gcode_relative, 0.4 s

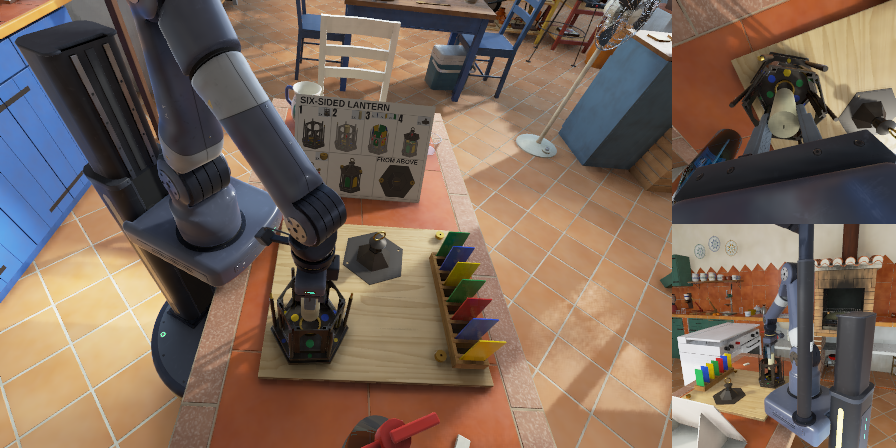R 383 -79 190, 0 1 -100, -42 91 1, 37. Base. Camera 521 -353 748, -24 61 -75, 89 45 8

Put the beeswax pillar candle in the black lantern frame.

G91 G1 X-0.1 Y0.2 Z-32.6 A0.0 B0.0 C0.0 S0.2
